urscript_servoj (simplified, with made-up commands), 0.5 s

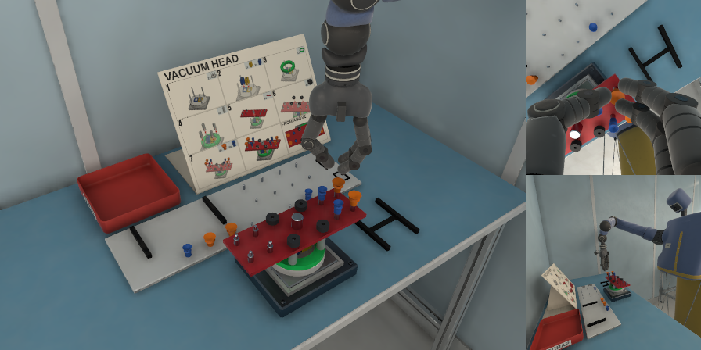R joints 122 37 -120 114 -73 19 -74, 694 -204 198, -2 -3 -100, -54 -84 4, 6, tips 0 -14 173, 15 15 176, -15 13 176. Torso joints 661. Base. Camera 101 261 755, 70 -35 -63, -45 -89 0
servoj([2.1213, 0.6376, -2.0954, 1.9946, -1.2718, 0.3282, -1.2890])
rq_move(245)
set_thumb([0.000, -0.014, 0.173])
set_index([0.015, 0.015, 0.176])
set_middle([-0.015, 0.013, 0.176])
set_torso([0.661])
set_base([0.000, 0.000, 0.0000])

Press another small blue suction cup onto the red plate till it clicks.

servoj([1.9892, 0.5404, -2.1673, 1.7386, -1.2003, 0.2861, -1.6188])
rq_move(227)
set_thumb([0.000, -0.020, 0.176])
set_index([0.015, 0.019, 0.178])
set_middle([-0.015, 0.018, 0.178])
set_base([0.000, 0.000, -0.0007])
